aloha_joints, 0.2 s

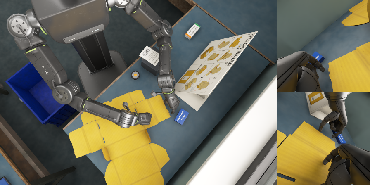R joints 58 -1 -67 50 71 -54 -34, 567 116 15, 0 0 -100, 28 96 0, 33, tips 12 7 104, 13 69 105, 5 36 63, -8 33 55, -18 33 50. L joints 23 38 -29 96 21 -64 47, 573 263 14, 8 -13 -99, -97 -24 -5, 32, tips 8 -9 104, 13 -70 105, 5 -37 62, -8 -34 56, -18 -33 50. Torso joints 725. Base. Camera 674 26 1045, -24 11 -96, 41 91 1
[0.400, 0.655, -0.509, 1.674, 0.372, -1.111, 0.825, 0.40, 0.008, -0.009, 0.104, 0.013, -0.070, 0.105, 0.005, -0.037, 0.062, -0.008, -0.034, 0.056, -0.018, -0.033, 0.050, 1.006, -0.023, -1.161, 0.881, 1.233, -0.936, -0.599, 0.41, 0.012, 0.007, 0.104, 0.013, 0.069, 0.105, 0.005, 0.036, 0.063, -0.008, 0.033, 0.055, -0.018, 0.033, 0.050, 0.725, 0.000, 0.000, 0.000]

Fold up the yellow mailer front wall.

[0.409, 0.670, -0.462, 1.624, 0.572, -1.073, 0.775, 0.42, 0.017, -0.008, 0.105, 0.013, -0.070, 0.105, 0.005, -0.037, 0.063, -0.008, -0.034, 0.056, -0.018, -0.033, 0.050, 1.002, -0.026, -1.161, 0.868, 1.235, -0.930, -0.609, 0.41, 0.013, 0.008, 0.105, 0.012, 0.071, 0.106, 0.005, 0.037, 0.062, -0.008, 0.033, 0.055, -0.018, 0.032, 0.050, 0.725, 0.000, 0.000, 0.000]
